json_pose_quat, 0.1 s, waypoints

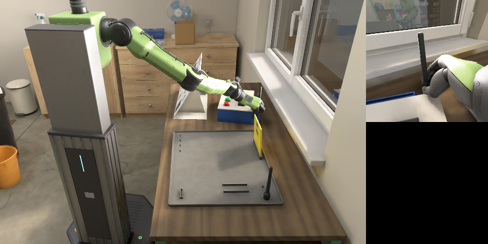R 360 -766 90, 51 -34 -79, -47 -88 7, 16, tips 12 30 123, 24 59 126, 6 62 126, -10 41 57. Base. Camera -1111 -653 825, 85 17 -49, 19 -98 -2
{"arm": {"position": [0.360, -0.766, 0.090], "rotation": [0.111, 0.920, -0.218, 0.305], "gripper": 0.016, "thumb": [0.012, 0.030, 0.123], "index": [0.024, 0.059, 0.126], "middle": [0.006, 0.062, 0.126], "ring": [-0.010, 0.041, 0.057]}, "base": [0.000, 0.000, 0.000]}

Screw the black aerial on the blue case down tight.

{"arm": {"position": [0.359, -0.767, 0.091], "rotation": [0.119, 0.907, -0.282, 0.291], "gripper": 0.001, "thumb": [0.022, 0.057, 0.113], "index": [0.021, 0.042, 0.119], "middle": [0.005, 0.046, 0.117]}, "base": [0.000, 0.000, -0.001]}
